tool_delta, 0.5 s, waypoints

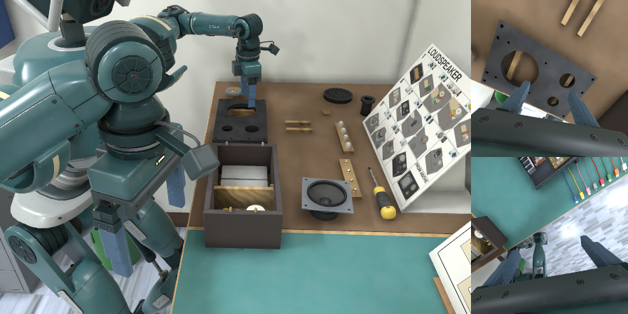R -100 347 351, 0 100 0, -38 0 -93, 110. L 37 546 1100, 1 100 0, 24 -1 -97, 70. Base. Camera 656, 0 57 82, 100 0 0

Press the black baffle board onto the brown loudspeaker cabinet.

R500500500 L501499581500499501500 B500500500
